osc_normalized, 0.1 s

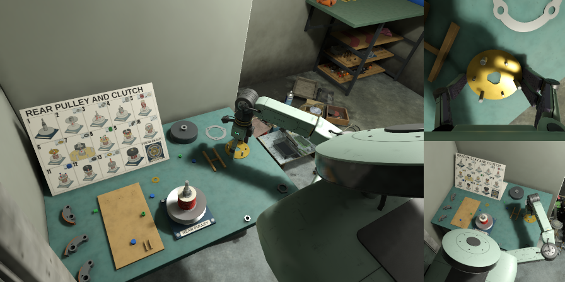R 684 -142 857, 0 0 -100, 56 -83 0, 103. Base. Camera 51 379 1699, 60 -37 -71, -46 -88 7

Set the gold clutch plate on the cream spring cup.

[0.000, 0.000, 0.000, 0.000, 0.000, 0.000, -0.62, 0.000, 0.000, 0.000]
